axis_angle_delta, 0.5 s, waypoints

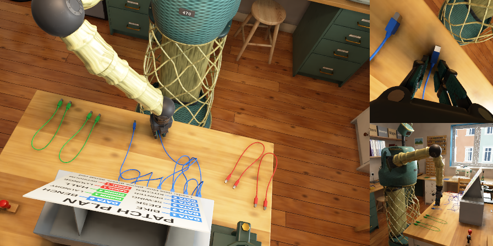R 505 -17 21, -9 -5 -99, -49 87 0, 24. Base. Camera 1090 76 1146, -50 1 -86, -19 98 12

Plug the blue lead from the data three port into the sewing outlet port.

position: 0.0 0.0 -0.4; rotation: 0.59 -0.80 0.09 0.1; gripper: 1.3
base: 0.0 0.0 0.0
